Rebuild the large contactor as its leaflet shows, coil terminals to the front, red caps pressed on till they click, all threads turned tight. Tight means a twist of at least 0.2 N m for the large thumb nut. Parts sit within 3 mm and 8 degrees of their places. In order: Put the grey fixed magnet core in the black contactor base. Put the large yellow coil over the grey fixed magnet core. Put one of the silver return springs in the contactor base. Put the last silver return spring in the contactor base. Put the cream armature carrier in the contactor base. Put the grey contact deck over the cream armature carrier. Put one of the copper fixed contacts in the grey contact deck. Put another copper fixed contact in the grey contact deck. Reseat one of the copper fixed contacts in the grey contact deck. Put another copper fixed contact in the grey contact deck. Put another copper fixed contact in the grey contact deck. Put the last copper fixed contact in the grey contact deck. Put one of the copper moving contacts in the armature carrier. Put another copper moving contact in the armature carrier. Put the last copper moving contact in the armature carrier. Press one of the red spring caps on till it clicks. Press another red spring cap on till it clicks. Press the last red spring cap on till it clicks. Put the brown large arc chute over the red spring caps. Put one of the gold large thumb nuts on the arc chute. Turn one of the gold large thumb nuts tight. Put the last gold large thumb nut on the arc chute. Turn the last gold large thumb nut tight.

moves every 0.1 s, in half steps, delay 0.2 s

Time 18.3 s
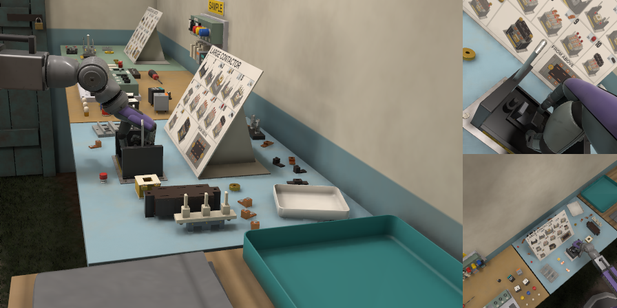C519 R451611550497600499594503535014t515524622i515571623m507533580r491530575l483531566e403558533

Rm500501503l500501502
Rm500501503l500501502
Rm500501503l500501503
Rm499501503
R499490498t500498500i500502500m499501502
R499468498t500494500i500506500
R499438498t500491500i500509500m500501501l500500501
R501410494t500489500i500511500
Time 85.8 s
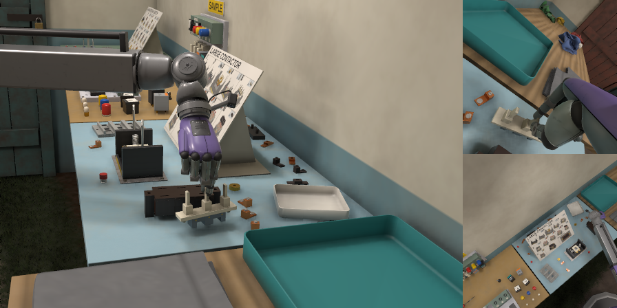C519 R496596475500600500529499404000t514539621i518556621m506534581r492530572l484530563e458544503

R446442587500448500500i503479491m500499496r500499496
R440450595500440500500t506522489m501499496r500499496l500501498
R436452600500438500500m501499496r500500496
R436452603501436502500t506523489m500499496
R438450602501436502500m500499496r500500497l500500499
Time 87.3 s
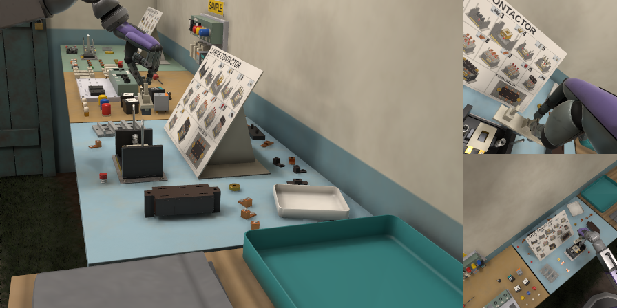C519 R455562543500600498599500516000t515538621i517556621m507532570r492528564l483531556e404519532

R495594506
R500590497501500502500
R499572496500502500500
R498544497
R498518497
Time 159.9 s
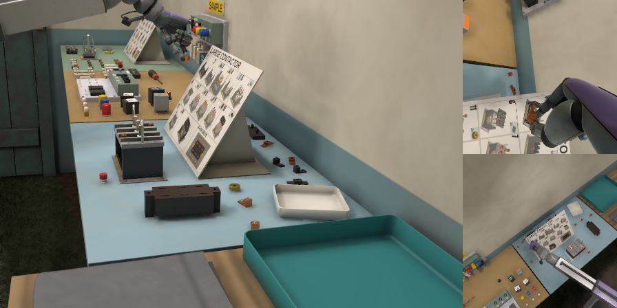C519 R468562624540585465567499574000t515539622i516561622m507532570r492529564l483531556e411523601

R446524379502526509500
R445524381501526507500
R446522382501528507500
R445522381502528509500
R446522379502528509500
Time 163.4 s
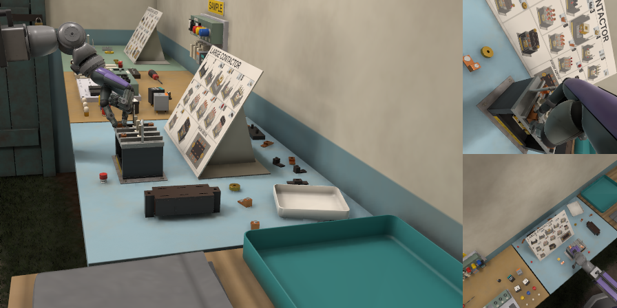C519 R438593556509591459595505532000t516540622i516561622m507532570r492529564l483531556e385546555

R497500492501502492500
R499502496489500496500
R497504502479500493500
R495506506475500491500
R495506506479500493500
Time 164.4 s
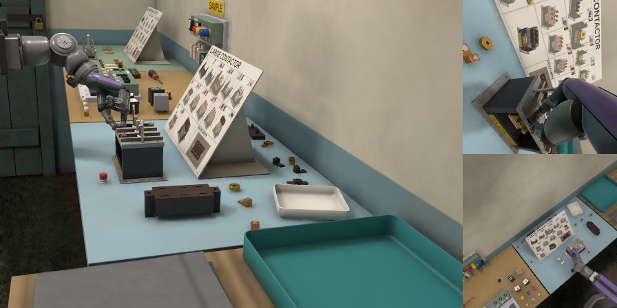C519 R437594556522582448595495532000t515540622i516561622m507532570r492529564l483531556e379552559

Rt501508497i501494499r500500499
Rt500499500i500499500r500499500l500499500
Ri500501500r499500500l499500500
Rt500499500r500501500l500501500
Ri500501500r500501500l500501500
Rt500499500i500501500l501500500
Rt500495500i499505501m500500501l501500501
Rt500492500m500500503r500500503l501499506
Rt500494500i499505501m500502511l500499508
Rm500501508r499501510l499500506
Ri500499500m500501508r499501507l500500506
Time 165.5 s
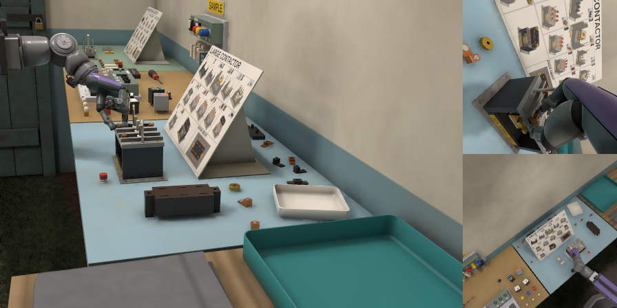C519 R437595556522582448595495532003t515532622i515567623m507532572r492529567l483531559e378553559

R502498499m500501506r499502507l500502508
Ri500497500
Rr500501502l500501502
Ri500498500m499502503l500501502
hold
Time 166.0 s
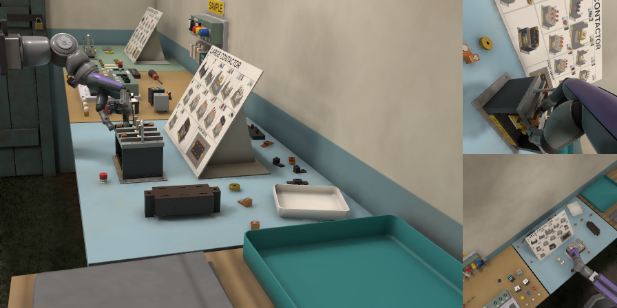C519 R437595557522582448595495532005t515531622i515567623m507534584r491531577l482532569e379553559

hold
R497474500t500499500i500501500m500501501
R497450500
R504432495
R516434488503506500500
R539452469511518501500i500499500
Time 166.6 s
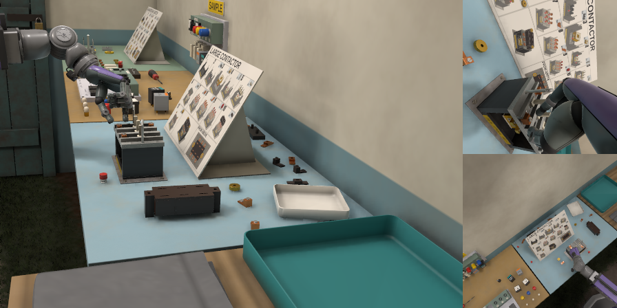C519 R437587557522582448595495532007t515530622i515566623m506536587r491532578l482532570e379546559

R566474451519530505500
R590482433526540505500
R601480424531544504500
R598480424531544501500
R595490426529544498500
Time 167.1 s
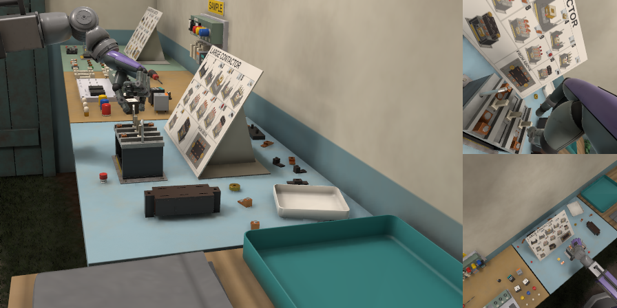C519 R454579545506591459600496506006t515530622i515565623m506536587r491532578l482532570e400537552

R593518427528544496500
R590546430528542493500
R589560428527542492500
R589560425527542489500
R589560425527544486500
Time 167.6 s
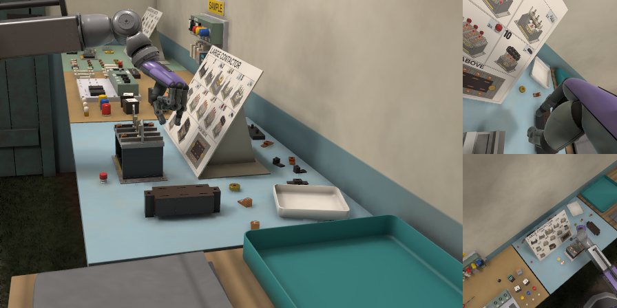C519 R477586528498598483595497468006t515530622i515565623m506536587r491532578l482532570e426539538

R587560427525544483500
R589560428524542482500
R587560430522542480500
R584558432520542480500
R576552438518538481500
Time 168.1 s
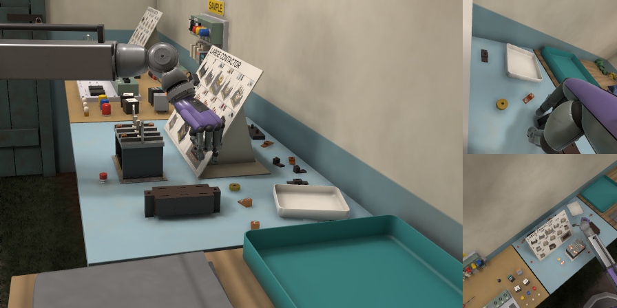C519 R500601511507600504576497435006t515530622i515565623m506536587r491532578l482532570e448552523

R560542450514530482500
R543530464509522485500
R522518480504514492500
hold
hold
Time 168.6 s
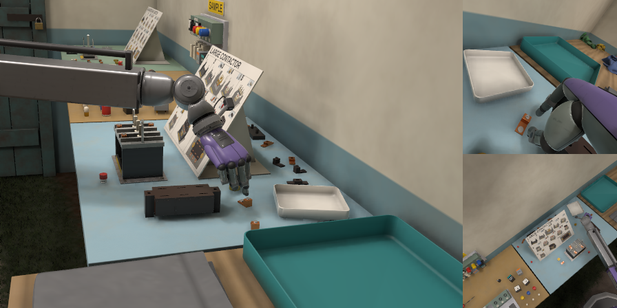C519 R514610501521597512559497419006t515530622i515565623m506536587r491532578l482532570e459561515

hold
hold
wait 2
R498496501
hold
hold
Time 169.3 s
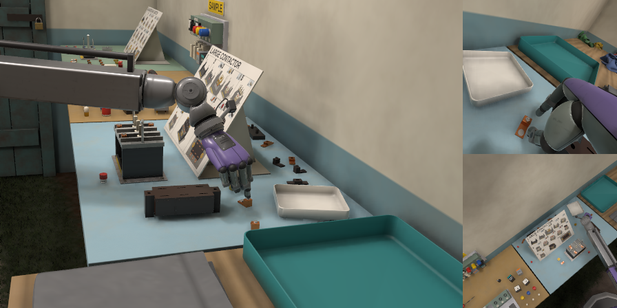C519 R515611501521597511558497419006t515530622i515565623m506536587r491532578l482532570e460562515

hold
R507504499
R517510502502502499500
R517514502
R511514501
R503514500
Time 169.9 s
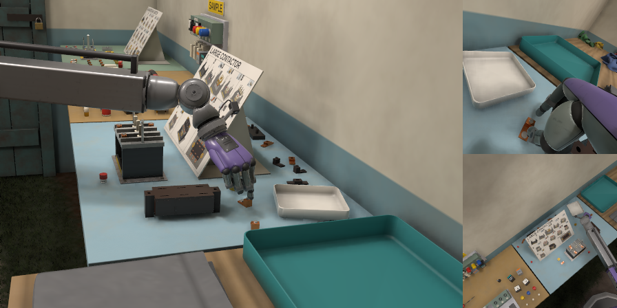C519 R517612501522597512557497418006t515530622i515565623m506536587r491532578l482532570e462564516

R500516500t500502500i500498500
Rt501505500i501495499
R499504498
Rt500505500i500498500
Rt500504500i500503501
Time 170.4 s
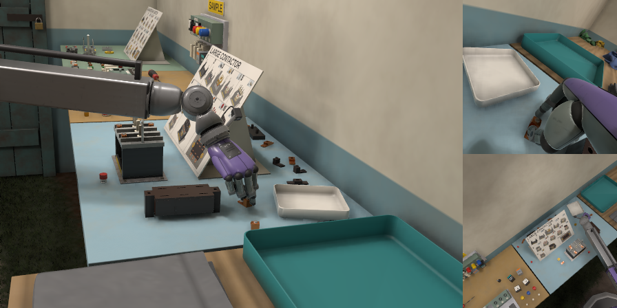C519 R518615502522597512557497418001t515533622i516561622m506536587r491532578l482532570e463566516

Rt499504500
Rt499499500i500499500
Ri500496499
Ri500495499
Rt500499500i500501500
Rt500506498i500497499m500500499
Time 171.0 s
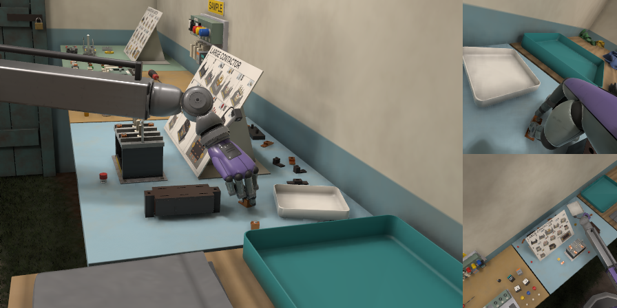C519 R518616502522597512557497418000t515536622i516561622m506536587r491532578l482532570e463567516

Rt501512496i501491498m500498496r500499496l501499497
Rt501514494i502486496
Rt501512495i502486496m501498496r500499496l502499496
Rt501512495i502485496m501498496r500499496l502500496
Rt502513495i502486496m500498496r500499496l502500496
Rm500499496r500499496l501499496
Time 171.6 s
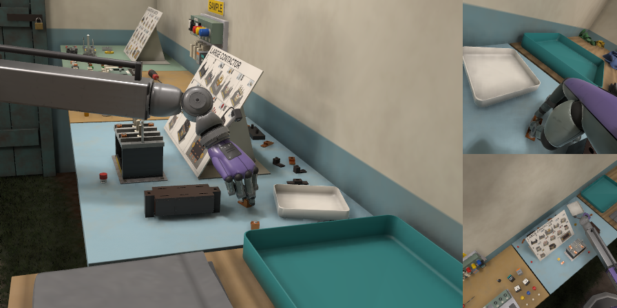C519 R518616502522597512557497418000t515538621i516560622m506534583r491531575l483531566e463567516

Ri502487496m500499496r500499496l500499496
R499486498m500499496r500499496l500499496
R499468498500502500500m500499496r500499496
R487452505500496500500m500499496r500499496l500501498
R465448517500486503500m500499496r500500496
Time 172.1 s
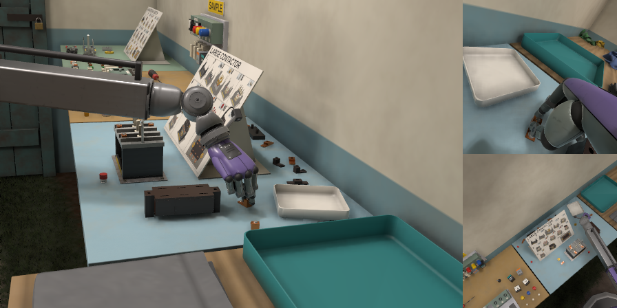C519 R518614502522597512557497418000t515538621i516559622m507532577r492529569l483530559e463565516

R439446532498474504500
R420446544499464506500m500500497r500500497l501500500
R409444553499458506500
R403440555499454508500
R402440556497454510500
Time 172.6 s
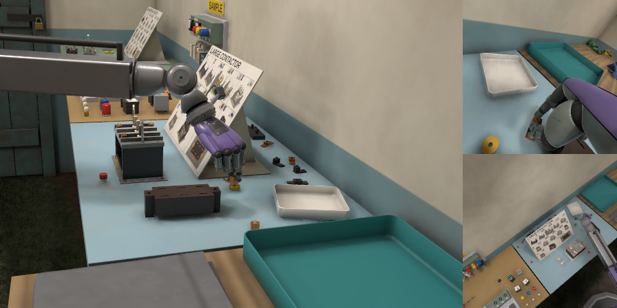C519 R508603508518598514569498428000t515538621i516559622m507532572r492529566l483531557e452555518

R400438558497454510500
R400438558498454507500
R400438558498452507500
R402436556496454508500
R403434558496454508500
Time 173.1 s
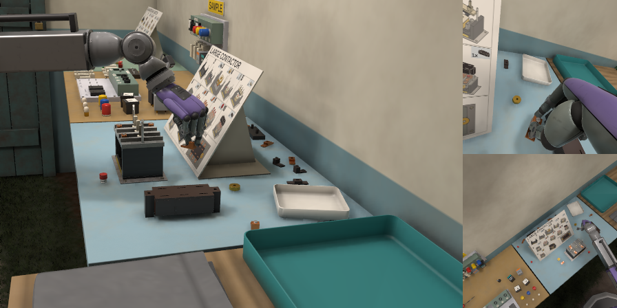C519 R484589522506599515591501459000t515538621i516559622m507532571r492528565l484531556e429542521

R402446559495454506500
R398466562495452506500
R400492560495454506500
R402514559495454506500
R414532549495460504500
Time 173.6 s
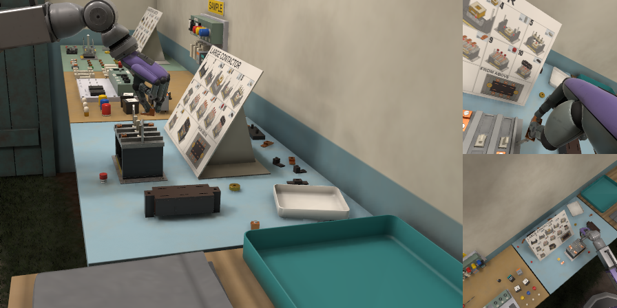C519 R457576538495599509600505501000t515538621i516559622m507532571r492528565l484531556e405530527

R437544536497470502500
R463552521500482503500
R485556507500494503500
R497544500
R500522497
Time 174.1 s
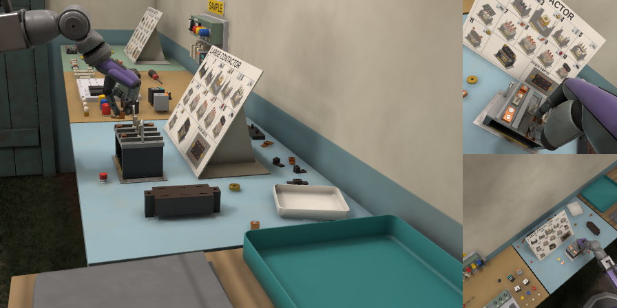C519 R441584547491600504596508525000t515538621i516559622m507532571r492528565l484531556e395536530

hold
hold
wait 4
R499500496
hold
R499498498
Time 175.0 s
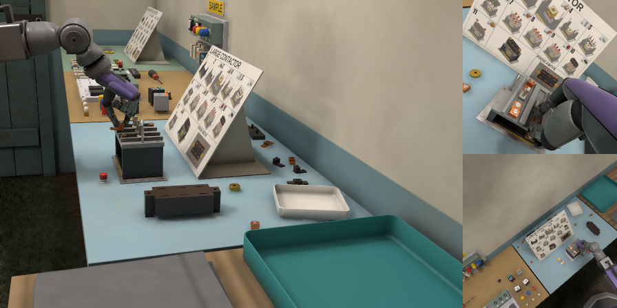C519 R441590547490599504596508525000t515538621i516559622m507532571r492528565l484531556e395541530

hold
Rt503514495m500501499r500501498
R499500498501496504500
R502504499500492513500
R502506499499490516500
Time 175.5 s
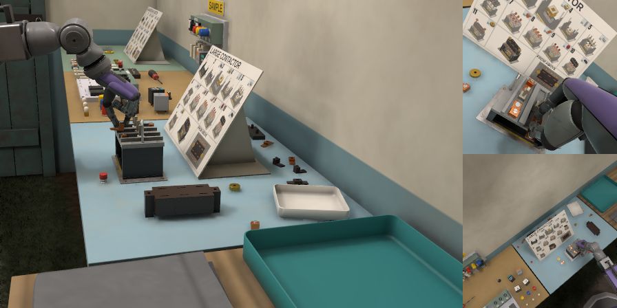C519 R441590547490599504596508525000t515538621i516559622m507532571r492528565l484531556e395541530

R502508499499494511500
R499506498
R499504498
hold
R502498499
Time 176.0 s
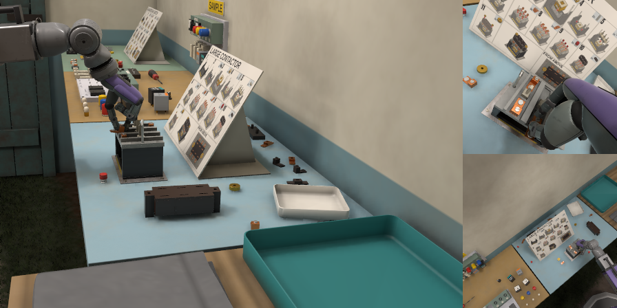C519 R441592547482598502594517530000t516538621i516560622m507533570r492529565l484531556e401541530

R502500499502500493500
R496502498506498482500
R493502498507498479500
R492500499
R496502501507500499500
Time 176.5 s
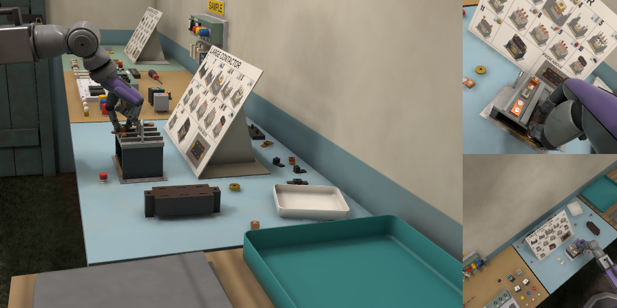C519 R441593547489599505595509531000t516538621i516560622m507533570r492529565l484531556e396544529

R498504497516500505500
R501504492523500507500
R501506489523500507500
R501506492518500506500
hold
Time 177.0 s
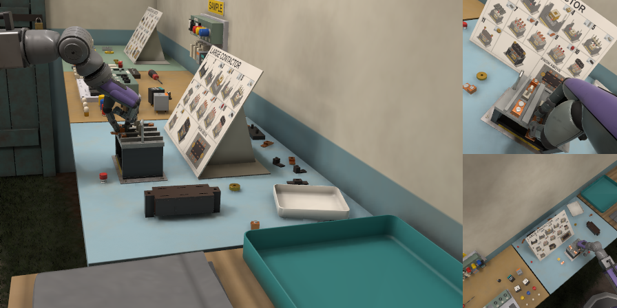C519 R441593547489598516595506532000t516538621i516560622m507533570r492529565l484531556e397546523

hold
hold
R498494497t501512495
R498486497
R499486498
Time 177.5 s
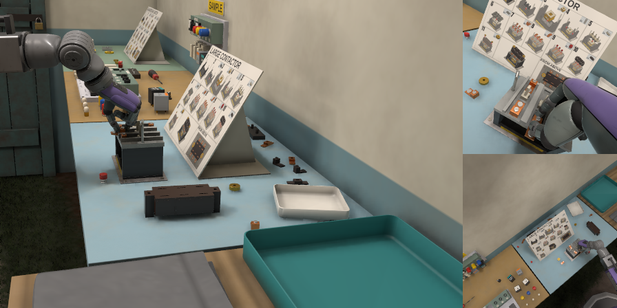C519 R441594547486597522594506532000t516539621i516560622m507533570r492529565l484531556e398546521

hold
hold
hold
R497496500492500499500
R497496502482500496500
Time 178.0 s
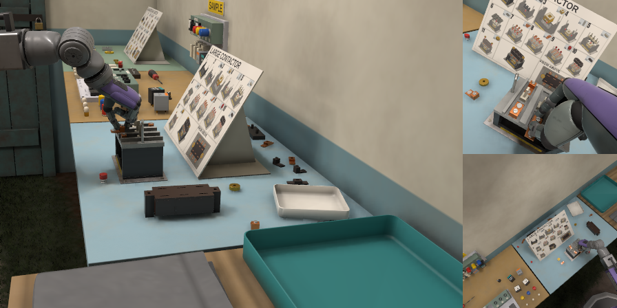C519 R441592547486597522594506532000t516539621i516560622m507533570r492529565l484531556e398545521

R495494504475498494500
R495496504475498494500
R495496504475500494500
R497498502478500494500
R498500501485500497500
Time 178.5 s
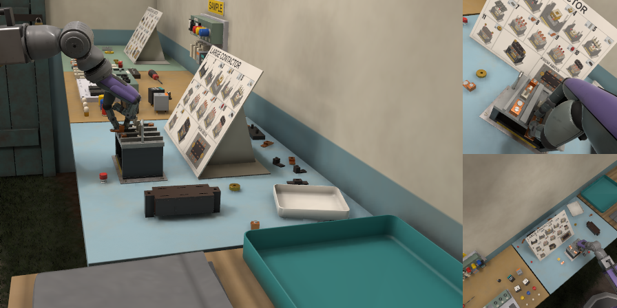C519 R441592547490599503594508532000t516539621i516560622m507533570r492529565l484531556e396542529

R499504498
R499504498
R499502498
R500500500
R503500500500500497500
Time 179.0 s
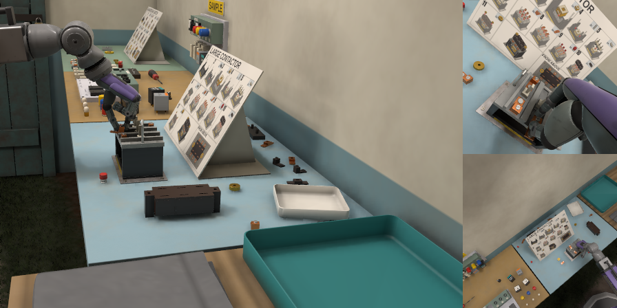C519 R441592547492600497595509531000t516539621i516560622m507533570r492529565l484531556e395542532

R499500498504498489500
R494502495506498482500
R490502497505498484500
R493502501504500492500
R497502500511500501500
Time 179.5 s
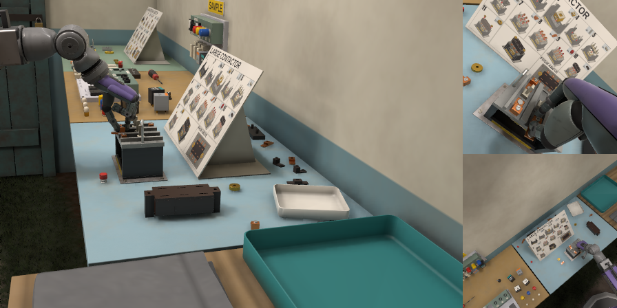C519 R441593547501600499595500532000t516539621i516560622m507533570r492529565l484531556e391545531

R501504494522500506500
R501506489525500509500
R501506489522500508500
R501506492514500505500t502510496
hold
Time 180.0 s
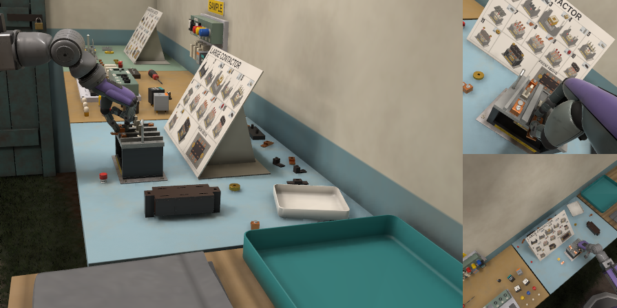C519 R441593547497599512595499532000t515539621i516561622m507533570r492529565l484531556e392546526

hold
hold
R499494498
R499486498
hold
R499492498
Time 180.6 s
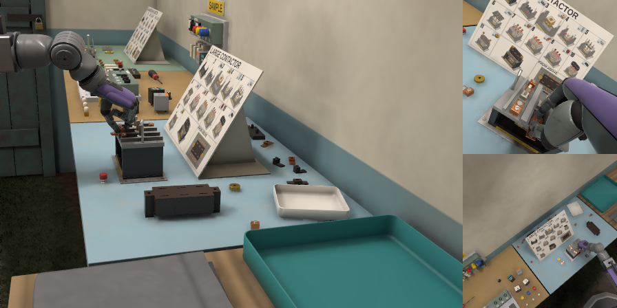C519 R441593547496599516595498532000t515538621i516560622m507533570r492529565l484531556e393546523

hold
hold
hold
R500496500494500505500
R501496502486498511500
R501496504483498514500
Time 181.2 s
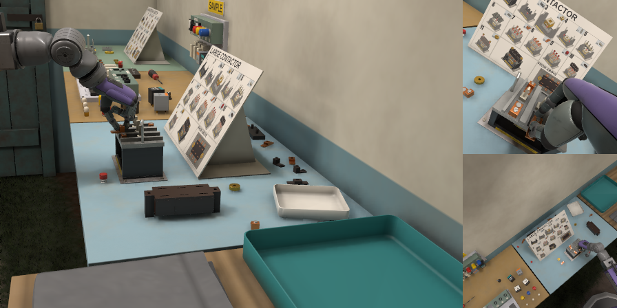C519 R441592547496599516595499532000t515538621i516560622m507533570r492529565l484531556e393545524

R500498503481498512500
R498500501488500507500
R500504500
R499504498
R499502498
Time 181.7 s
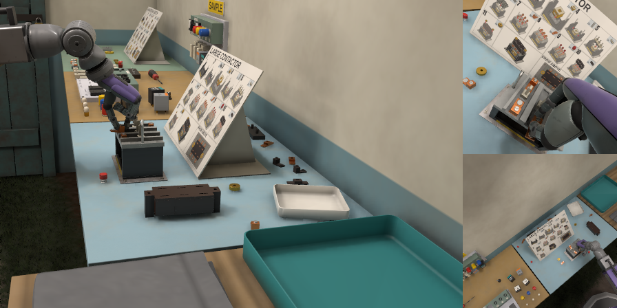C519 R441592547488599504594511532000t515538621i516560622m507533570r492529565l484531556e398542529

R500500500
R503500500
R499500498504498489500
R495502496507498479500
R490502497
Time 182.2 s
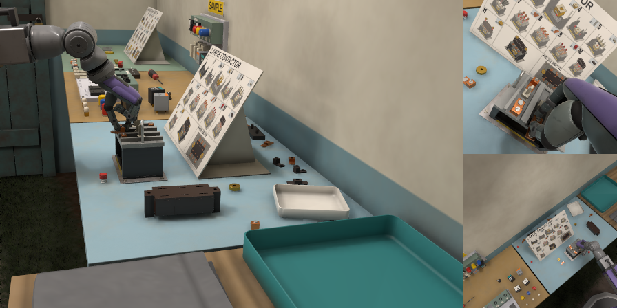C519 R442593547488599504594510532000t515538621i516560622m507533570r492529565l484531556e397543529

R493502501505500494500
R497502500511500501500
R499504493522500506500
R501506489525500509500
R501506489522500508500
